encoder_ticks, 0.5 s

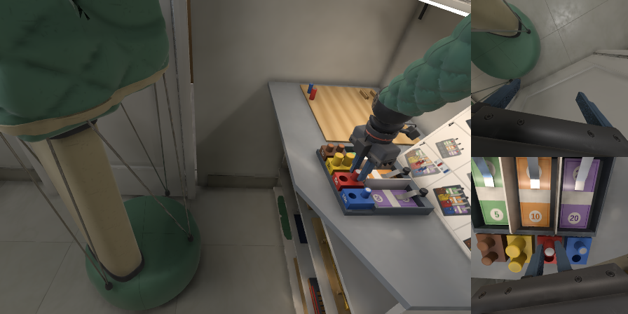R joints 46 110 -89 125 76 -48 53, 321 -677 844, 1 0 -100, -54 -84 0, 21. L joints -66 -12 23 138 17 -73 -25, 13 352 656, 0 0 -100, 0 100 0, 110. Torso joints 736. Base. Camera -295 -707 1306, 61 44 -65, 63 -77 7
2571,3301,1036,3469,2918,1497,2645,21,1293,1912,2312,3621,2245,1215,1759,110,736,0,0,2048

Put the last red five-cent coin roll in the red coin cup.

2573,3313,1050,3478,2932,1485,2639,36,1293,1912,2312,3621,2245,1215,1759,110,736,0,0,2048
